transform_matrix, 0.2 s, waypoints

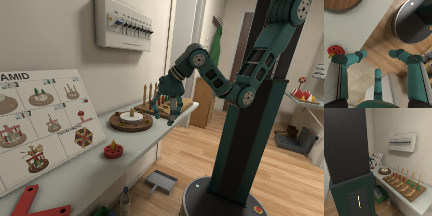R 348 -321 887, 0 0 -100, -10 99 0, 60, tips 0 -38 152, 33 19 152, -33 19 153. Base. Camera 872 -129 1112, -87 -36 -32, -41 91 9
matrix: -0.995 -0.102 0.005 0.348 -0.102 0.995 -0.002 -0.321 -0.004 -0.002 -1.000 0.887; gripper: 0.060; thumb: 0.000 -0.038 0.152; index: 0.033 0.019 0.152; middle: -0.033 0.019 0.153
base: 0.000 0.000 0.000

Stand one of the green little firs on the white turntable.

matrix: -0.995 -0.102 0.000 0.350 -0.102 0.995 -0.002 -0.321 0.000 -0.002 -1.000 0.886; thumb: 0.000 -0.039 0.153
base: -0.011 0.000 -0.001
